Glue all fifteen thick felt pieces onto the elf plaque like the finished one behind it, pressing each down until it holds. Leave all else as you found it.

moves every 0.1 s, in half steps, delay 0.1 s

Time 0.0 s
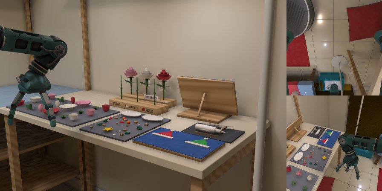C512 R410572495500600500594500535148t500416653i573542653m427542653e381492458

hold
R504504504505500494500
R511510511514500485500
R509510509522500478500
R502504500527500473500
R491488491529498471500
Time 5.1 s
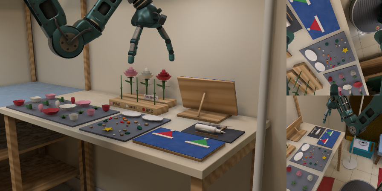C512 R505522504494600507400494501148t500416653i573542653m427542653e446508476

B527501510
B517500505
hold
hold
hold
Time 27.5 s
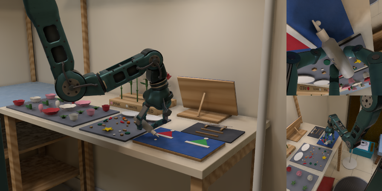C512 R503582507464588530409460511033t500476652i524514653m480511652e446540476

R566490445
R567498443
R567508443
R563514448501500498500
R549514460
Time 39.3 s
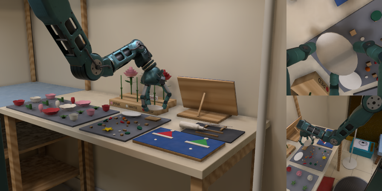C512 R509577550500600500401500515073t500456652i540523652m461522652e450533502

R492498390500502500500
R492506390
R493512393
R494516400m510496499
R495520413499502502500m510496499
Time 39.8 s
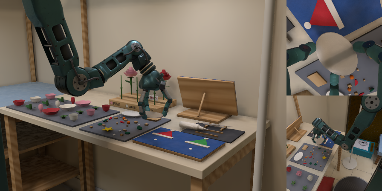C512 R507578522500600501401500516073t500456652i540523652m461522652e441540484

R495520433m510496499
R495518455m511496498
R498510478m511496498
Rm511496498
R500500500498500499500m511496498
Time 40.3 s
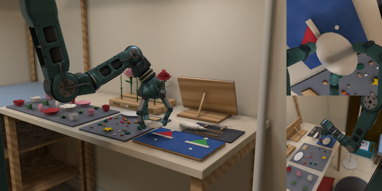C512 R506582512500600500401500517073t500456652i540523652m461522652e436542478

Rm511496498
Rm511496498
R502500496m511496498
R509504478m511496498
R515508459m511496498
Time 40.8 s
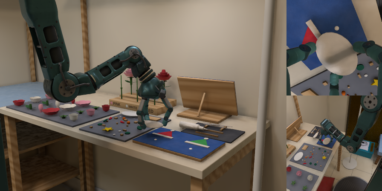C512 R507582509500600500401500517073t500456652i540523652m461522652e436542478

R516514450m511496498
R513520458m511496498
R508524475m511496498
R503526493m511496498
R500522500m511496498
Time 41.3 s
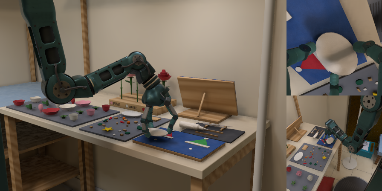C512 R509587502500600500401500517073t500456652i540523652m461522652e434542475

R499518502m511497498
R500512500m511497498
R500510500m511497498
Rm511497498
R500502500t500505500i491495499m508498499
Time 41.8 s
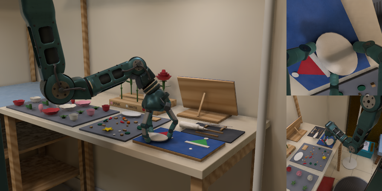C512 R509591502500600500401500517073t500456652i540523652m461522652e434542475

Rt500502500i497498500m503499500
Rt500499500i501500500m499500500
R500500500t500499500i501501500m499501500
Rt500498500i501501500m498501500
Rt500498500i502501500m498501500
Rt500497500i502501500m497502500
hold
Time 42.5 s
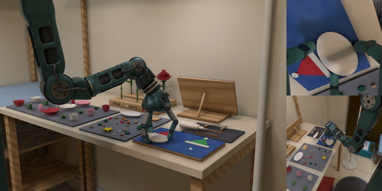C512 R509591502500600500401500517079t500453652i542525652m459524652e434542475

hold
Rm498501500
Rt500498500
R502492501
R502484501
R502480501
R498482499t500503500i498499500m502499500
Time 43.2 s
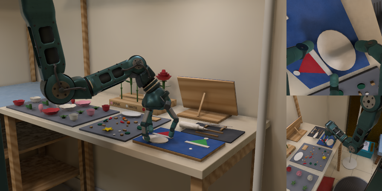C512 R509588502500600500401500517083t500451652i543525652m456525652e434542475

R495482496t500509500i493496500m507496500
R492484492t500512500i490494500m510494500
R492490492t500512500i490494500m510494500
Rt500512500i490494500m510494500
Rt500512500i490494500m510494500
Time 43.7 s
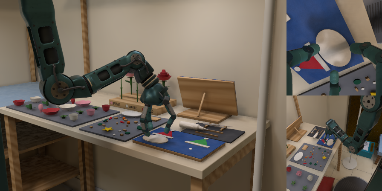C512 R508585501500600500401500517053t500467653i531518652m469518652e433542475

Rt500505500i491495500m510494500
Rt500504500i496497500m504497500
hold
Rt500506498i496497498m504498498
Rt500501500i498499500m502499500
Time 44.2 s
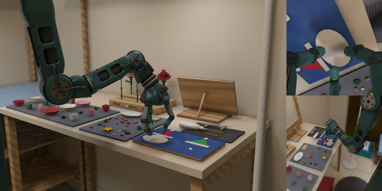C512 R508585501500600500401500517036t500475652i523513652m477514652e433542475

Rt500502499i496498499m504498499
R500504500t500504499i494496498m506496498
R500508500t500499501i501500501m499500501
R500516500m498501501
R500522500
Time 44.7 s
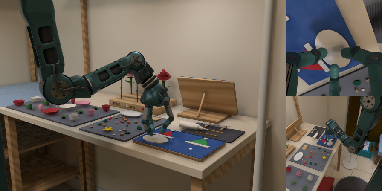C512 R508587501500600500401500517033t500475652i521512652m479512652e433542474

R500520500
R500514500t500499500
R500510500
hold
R500506500
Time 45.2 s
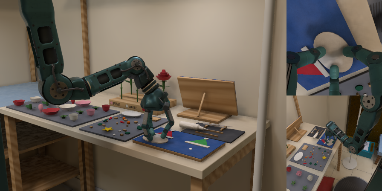C512 R508590501500600500401500517036t500474653i523513652m477513652e433542474

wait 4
R500500500
R500490500m499501501
R499470502m499500500
R497452507
R491440531
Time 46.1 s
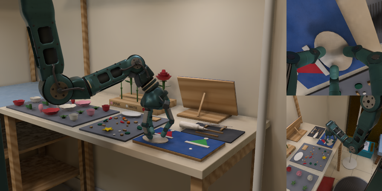C512 R508584501500600500401500517036t500474653i523513653m477513652e434542475

R484438558t500497500i502501500m498501500
R478456588t500492500i507504500m493504500
R473480606t500487500i511507500m489507500
R470494613t500484500i515508500m485508500
R468498612502498501500t500482500i516509500m484509500
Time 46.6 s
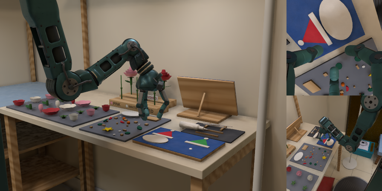C512 R502575523500600499401500517060t500461653i533519653m467519652e439540484

R468500612t500485500i514508500m486508500
R468500612
R470500613
R470502613500498500500
R470508613
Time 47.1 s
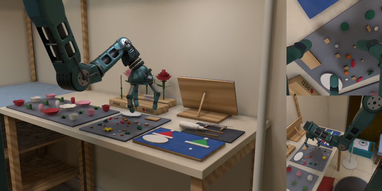C512 R495575549500600500401500516090t500446653i546527653m454527652e443535501

R469512611
R471516605502498501500
R473518595
R480516574
R485512552
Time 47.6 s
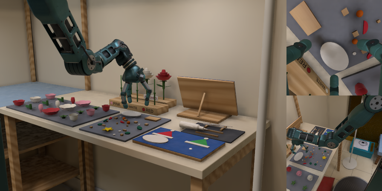C512 R487579576500600500401500514091t500446653i547527653m453527652e445524519

R494506526
hold
hold
hold
R500500500
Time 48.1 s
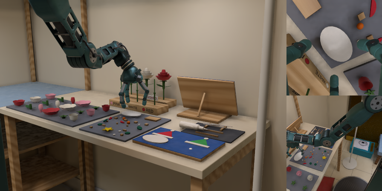C512 R486580581500600500401500514091t500446653i547527653m453527652e445522522

hold
R499506502
R500518500500496500500
R500528500500494500500
R500532500500494500500
R499532502500496500500
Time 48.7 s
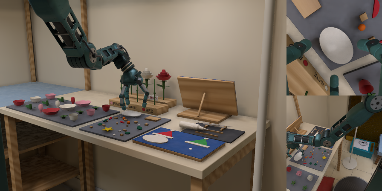C512 R486584581500600500401500512091t500446653i547527653m453527652e445522522

R500532500
R500526500
R500520500
R500512500
hold
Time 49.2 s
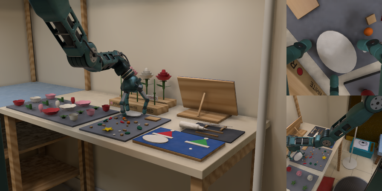C512 R486591581500600500401500511091t500446653i547527653m453527652e445522523

R500502500
Rt500503500i498499500m502499500
Rt500508500i493496500m507496500
Rt500512500i490494500m510494500
Rt500512500i490494500m510494500
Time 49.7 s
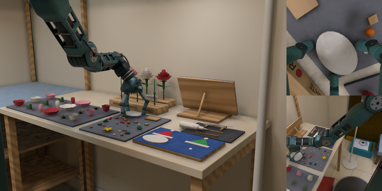C512 R486591581500600500401500511075t500455653i540523653m460523653e445522523

Rt500503500i497498500m503498500
Rt500502499i495497498m504498499
Rt500506498i490494497m509495498
Rt500509498i488493497m511494498
hold
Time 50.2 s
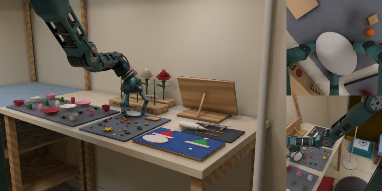C512 R486591581500600500401500511073t500456652i540523652m461522652e445522523

hold
R498478499
R502454496
R510432480
R521426459
R536442430
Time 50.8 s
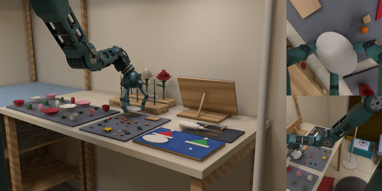C512 R487581579500600500401500511073t500456652i540523652m461522652e445525518

R547468409499502502500
R552488396
R552496396498504499500
R552500396
R552502396
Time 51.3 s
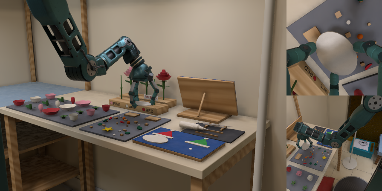C512 R499575555500600500401500513073t500456652i540523652m461522652e447534502

R552502396500502500500
R554500397m511495498
R554500397m511495498
R554500397498502499500m511495498
R551504398498504499500m511495498
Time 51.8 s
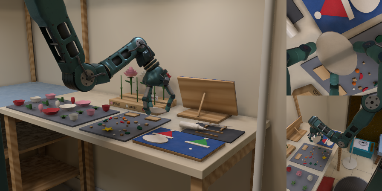C512 R513575528500600500401500514073t500456652i540523652m461522652e448538489

R551506398m511495498
R551512398m511496498
R551518398500502500500m511496498
R548522405m511496498
R542522416498502499500m511496498
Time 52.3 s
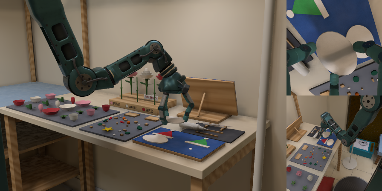C512 R527579500499600501401499516073t500456652i540523652m461522652e451538480

R534518434m511496498
R524512454m511496498
R512506477m511496498
R503502493m511496498
Rm511496498
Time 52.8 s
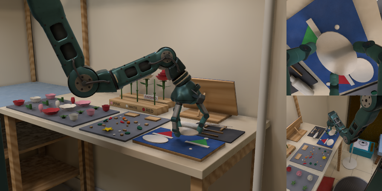C512 R533582489500600500401500516073t500456652i540523652m461522652e453538477

Rm511496498
R502500496m511496498
R507504477m511496498
R513508458m511496498
R516516452500498500500m511496498
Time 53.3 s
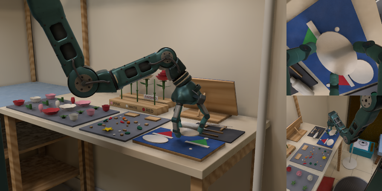C512 R534582486500600499401500517073t500456652i540523652m461522652e453538476

R514520460501496498500m511496498
R507524477501496498500m511497498
R501526492m511497498
R500524500m511497498
R500518500t500507499m511497498
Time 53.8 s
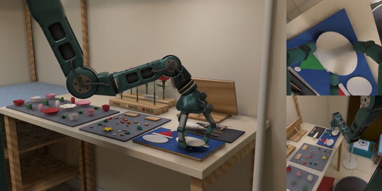C512 R536588480500600500401500514073t500456652i540523652m461522652e453538474

R500512500m511497498
R500508500m511497498
R500506500m511497498
Rt500505499i491495499m509498499
Rt500502500i497498500m503499500
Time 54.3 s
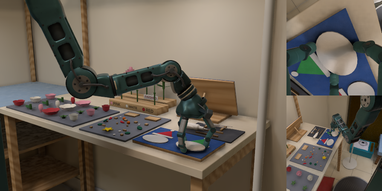C512 R536591479500600500401500514073t500456652i540523652m461522652e453538474

R500500500t500499500i501500500m499500500
Rt500499500m499501500
Rt500498500i501501500m498501500
Rt500497500i502501500m498501500
Rt500496500i503502500m497502500
Rt500495500m498501500
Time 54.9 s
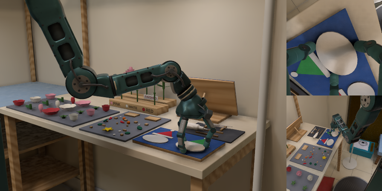C512 R536591479500600500401500514079t500454652i543525653m458524652e453538474

Rt500495500
Rt500496500i500500499
R502498501i499499500
R500492500
R500486500t500501500
